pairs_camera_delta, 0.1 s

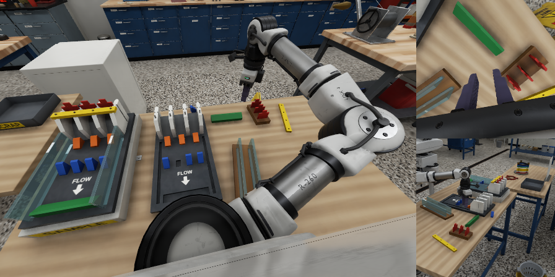R 155 -178 583, -1 62 78, 42 -71 57, 26. Base. Head -10 52. Camera 509, 0 -62 -78

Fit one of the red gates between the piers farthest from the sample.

position x=+63 y=-4 z=+10 rotation rx=+0.1 ry=-11.6 rz=-15.5
